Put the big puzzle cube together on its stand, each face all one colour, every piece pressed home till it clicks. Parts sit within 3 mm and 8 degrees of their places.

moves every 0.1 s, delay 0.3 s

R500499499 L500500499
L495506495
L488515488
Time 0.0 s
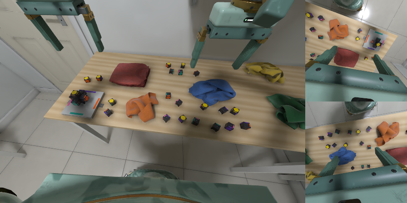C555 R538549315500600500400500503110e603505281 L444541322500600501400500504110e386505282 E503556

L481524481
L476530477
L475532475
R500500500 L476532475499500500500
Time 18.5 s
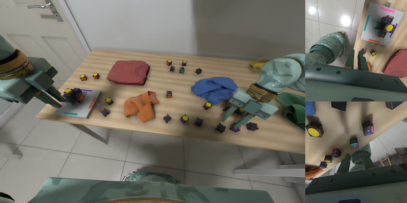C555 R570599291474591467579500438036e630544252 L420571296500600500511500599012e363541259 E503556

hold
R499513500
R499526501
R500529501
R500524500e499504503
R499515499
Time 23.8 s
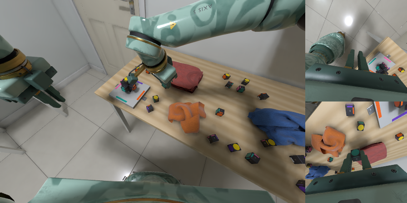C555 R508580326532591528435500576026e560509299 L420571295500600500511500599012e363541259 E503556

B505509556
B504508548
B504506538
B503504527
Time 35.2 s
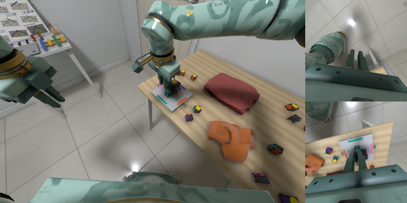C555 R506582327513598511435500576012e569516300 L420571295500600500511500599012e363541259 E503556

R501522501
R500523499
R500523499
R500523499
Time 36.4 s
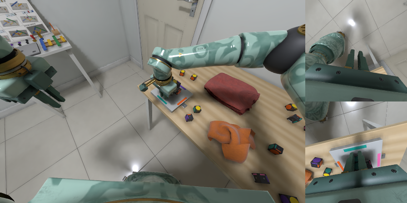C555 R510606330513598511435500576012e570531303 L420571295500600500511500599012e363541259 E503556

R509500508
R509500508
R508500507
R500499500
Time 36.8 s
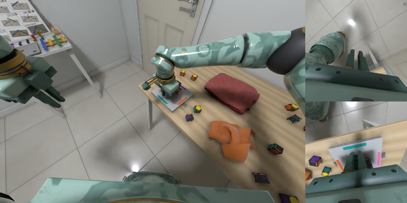C555 R511606331512599510434501575012e572532303 L420571295500600500511500599012e364541260 E503556

R492496493
R488485489
R489472490
R494465494
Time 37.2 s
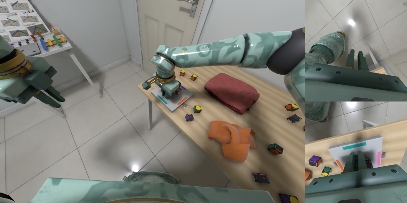C555 R509606330513599511435500576012e570531303 L420571295500600500511500599012e363541259 E503556

R499465498
R500464500
R500466500
R500477499
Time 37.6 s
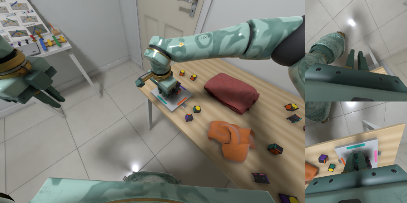C555 R506594327513598511435500576012e569522302 L420571295500600500511500599012e363541259 E503556

R500490499
hold
R500499500
hold
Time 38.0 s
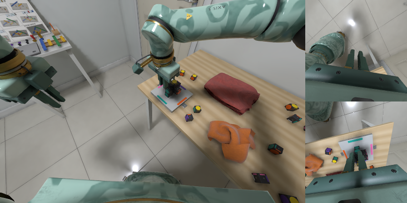C555 R506582327513598511435500576012e569516301 L420571295500600500511500599012e363541259 E503556

hold
E498500
E481498
E452494
E420491
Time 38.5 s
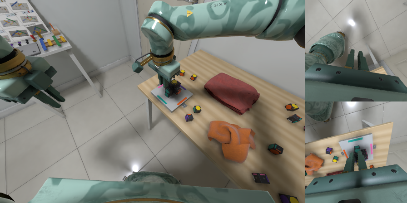C555 R506582327513598511435500576012e568516301 L420571295500600500511500599012e363541259 E503556

E400488
E398488
E418491
hold
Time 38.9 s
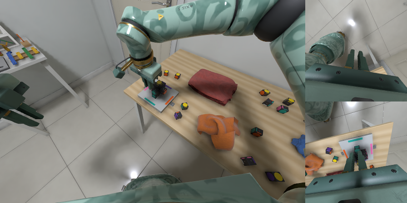C553 R480583326510598514416500554012e547516318 L406571271500600500483500599012e361541220 E486554

hold
hold
hold
hold
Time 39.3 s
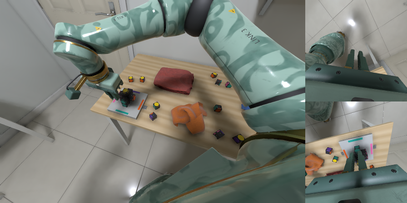C551 R455583317505598517404500529012e522517328 L399572244500600500457500590012e370542183 E471552

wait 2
R505515500500500500524
R513529500
R531524501
R549510502
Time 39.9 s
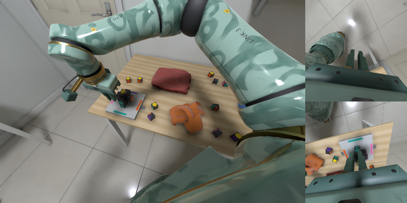C551 R454584317505598517404500528017e521518329 L399572244500600500456500590012e370542182 E470552

R558502503
R559500503500500500500
R559500504
R559499504
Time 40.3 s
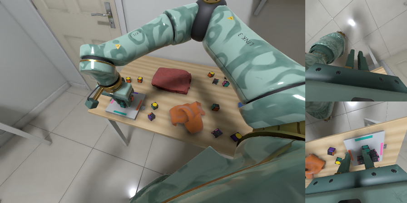C551 R470592318505598517404500528036e538521334 L399572244500600500456500590012e370542182 E470552

R558499506
R557500507500503500500
R552500507499516500500
R547500506498531500500
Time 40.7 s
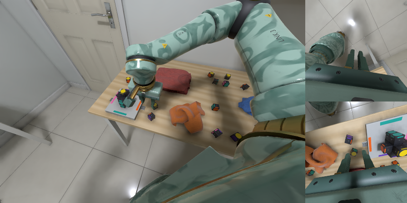C551 R496592321504599517404500528036e565521334 L399572244500600500456500590012e370542182 E470552

R543500507498541500500
R541500507498547501500
R541499506498549502500
R541499506498550502500
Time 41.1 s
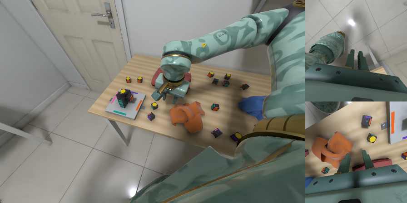C551 R518593324508599513418499557036e587526327 L399572244500600500456500590012e370542182 E470552

R539500507499550502500
R538500507499549502500
R538500508500549502500
R539500510501549502500
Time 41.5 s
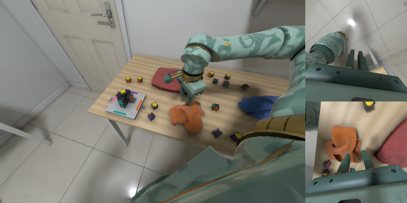C551 R536593328510600502478500598036e605534316 L399572244500600500456500590012e370542182 E470552

R538499512501549502500
R537499513502549502500
R538500513502550502500e514515469
R538500513502549501500e512517472
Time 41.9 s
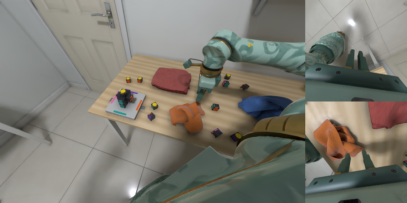C551 R553593332505600497550500587036e617541301 L399572244500600500456500590012e370542182 E470552

R538500514503549501500e509515475
R538500515503549500500e506512480
R538500514503548499500e503511485
R538499514503548499500e503510486
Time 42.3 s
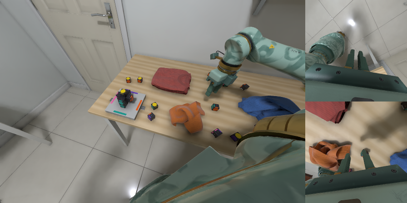C551 R569593338500600498596501529036e623548288 L399572244500600500456500590012e370542182 E470552

R539500515503549499500e502507490
R539500515502549498500e501503495
R538499516502548497500e500498501
R538499516502549497500e501490503
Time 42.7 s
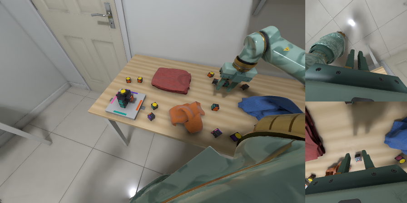C551 R586594345500600503590501456036e625553282 L399572244500600500456500590012e370542182 E470552

R538500516501549497500
R538499517501548496500
R537500518500548496500
R537502518500549497500
